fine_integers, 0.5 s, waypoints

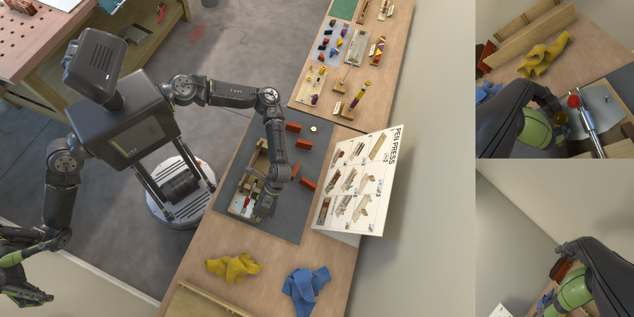R 375 -319 423, 47 88 -9, 88 -47 5, 96, tips 15 -12 123, 21 106 124, 4 106 125, -13 107 122, -28 104 102. L 501 214 51, -12 -8 -99, -58 81 0, 22, tips 23 -28 124, 23 -67 125, 5 -63 124, -10 -41 58, -22 -40 52. Base. Camera 632 49 1030, -33 22 -92, 59 81 -2
37488,-31901,42301,-16326,-10270,-15367,9600,1496,-1202,12307,2111,10563,12424,395,10632,12533,-1254,10667,12163,-2815,10435,10223,50090,21430,5090,9173,-28587,596,2156,2290,-2832,12361,2303,-6718,12514,501,-6258,12391,-971,-4069,5810,-2187,-3967,5250,0,0,0

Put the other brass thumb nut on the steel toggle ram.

37476,-31889,42310,-16320,-10277,-15376,9600,1492,-1200,12307,2112,10562,12425,393,10631,12533,-1256,10666,12164,-2816,10434,10224,50778,21936,15613,9186,-28597,602,2570,1540,-2621,12436,2403,-6770,12514,601,-6658,12491,-967,-4060,6316,-2169,-3978,5817,8,-2,0
